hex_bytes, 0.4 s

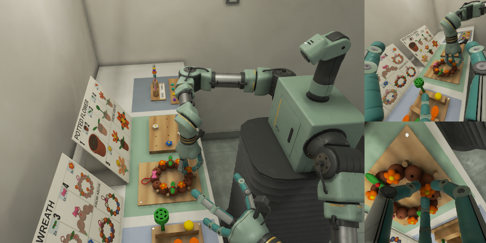R 12 807 701, 0 100 0, 42 0 -91, 22, tips 0 -18 147, 17 10 147, -17 10 147. L 72 578 401, -59 7 80, 77 -23 59, 142, tips 0 82 147, 71 -41 147, -71 -41 147. Base. Camera 871, -1 63 77, 100 1 0

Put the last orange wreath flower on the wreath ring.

80280283C800800800F27800800800800800800800800800800800800800800800000800800800800800800800800800800800800
